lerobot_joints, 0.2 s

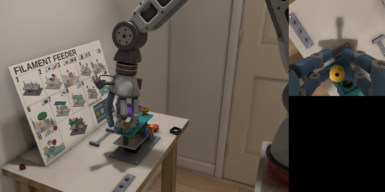R joints -14 19 115 12 40 35, 770 155 122, 8 16 -98, 87 -50 -1, 14, tips 18 -15 146, 18 15 146, -18 18 147, -18 -18 147. Torso joints 383. Base. Camera 396 762 495, 41 -83 -37, -90 -44 -1
{"j1.pos": -14.1, "j2.pos": 18.9, "j3.pos": 115.1, "j4.pos": 12.1, "j5.pos": 40.2, "j6.pos": 35.4, "grip.pos": 11, "thumb_x.pos": 18.3, "thumb_y.pos": -15.0, "thumb_z.pos": 146.3, "index_x.pos": 18.4, "index_y.pos": 15.1, "index_z.pos": 146.3, "middle_x.pos": -18.4, "middle_y.pos": 18.1, "middle_z.pos": 147.2, "ring_x.pos": -18.4, "ring_y.pos": -18.0, "ring_z.pos": 147.2, "t1.pos": 383.1, "forward.pos": 0.0, "left.pos": 0.0, "turn_left.pos": 0.0}

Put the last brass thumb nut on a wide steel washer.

{"j1.pos": -14.1, "j2.pos": 19.0, "j3.pos": 115.2, "j4.pos": 12.1, "j5.pos": 39.9, "j6.pos": 35.3, "grip.pos": 11, "thumb_x.pos": 18.3, "thumb_y.pos": -15.2, "thumb_z.pos": 146.3, "index_x.pos": 18.4, "index_y.pos": 15.4, "index_z.pos": 146.4, "middle_x.pos": -18.4, "middle_y.pos": -6.8, "middle_z.pos": 136.2, "ring_x.pos": -18.4, "ring_y.pos": 5.5, "ring_z.pos": 136.7, "t1.pos": 383.1, "forward.pos": 0.1, "left.pos": 0.0, "turn_left.pos": 0.0}
